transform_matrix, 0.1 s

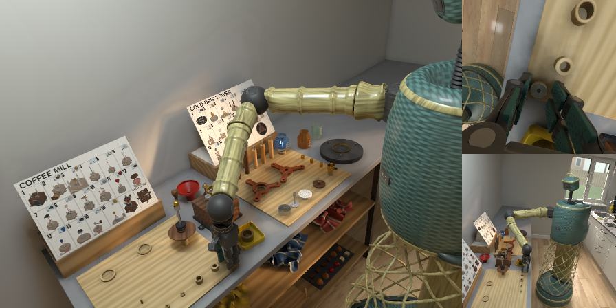R 695 -6 43, 1 -1 -100, 67 -74 1, 33. Base. Camera 585 813 968, 6 -85 -52, -99 0 -11
matrix: 0.741 0.672 0.006 0.695 0.672 -0.741 -0.012 -0.006 -0.004 0.012 -1.000 0.043; gripper: 0.033
base: 0.000 0.000 0.000

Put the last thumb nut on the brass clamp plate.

matrix: 0.741 0.672 0.008 0.695 0.672 -0.741 -0.011 -0.007 -0.001 0.014 -1.000 0.034
